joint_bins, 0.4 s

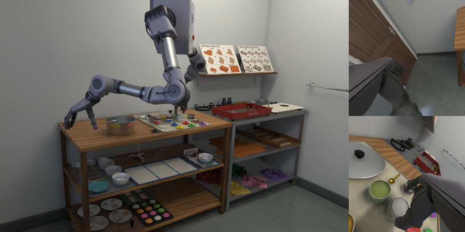R joints -40 44 76 17 -65 140, 33 -680 74, -1 -1 -100, -67 -74 2, 46, tips 15 5 124, 24 88 126, 5 44 74, -11 40 66, -27 38 60. L joints -26 25 126 13 -62 16, 353 346 232, 0 0 -100, -100 0 0, 96, tips 15 12 123, 26 -105 124, 5 -106 125, -16 -106 122, -40 -102 103. Torso joints 695. Base. Camera -211 1495 593, 13 -96 -24, -99 -14 3

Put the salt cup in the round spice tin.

127 128 128 128 129 129 122 128 128 128 128 128 128 128 128 128 128 128 128 128 128 128 128 128 128 128 128 128 255 128 128 128 128 128 128 128 128 128 128 128 128 128 128 128 128 128 128 128
